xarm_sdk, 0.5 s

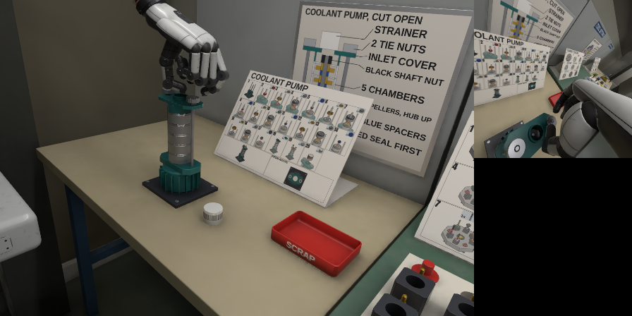R 532 -127 262, 1 -1 -100, 52 -85 1, 17, tips 24 40 154, 24 94 157, 9 62 105, -14 58 90, -31 56 83. Base. Camera 46 -711 457, 68 61 -41, 69 -72 7
arm.set_servo_cartesian([532.1, -126.9, 261.8, 179.2, -0.4, 31.7])
arm.set_gripper_position(104)
arm.move_thumb(23.6, 40.0, 154.4)
arm.move_index(24.2, 93.9, 156.8)
arm.move_middle(9.0, 61.9, 104.6)
arm.move_ring(-13.9, 57.7, 90.1)
arm.move_little(-30.7, 55.9, 83.4)
base.move(0.0, 0.0, 0.0)

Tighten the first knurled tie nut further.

arm.set_servo_cartesian([532.3, -107.3, 269.0, 179.4, 0.1, 49.6])
arm.set_gripper_position(103)
arm.move_thumb(23.1, 39.8, 154.5)
arm.move_index(24.3, 93.6, 156.4)
arm.move_middle(9.0, 62.1, 104.9)
arm.move_ring(-13.9, 57.7, 93.5)
arm.move_little(-29.7, 54.9, 84.2)
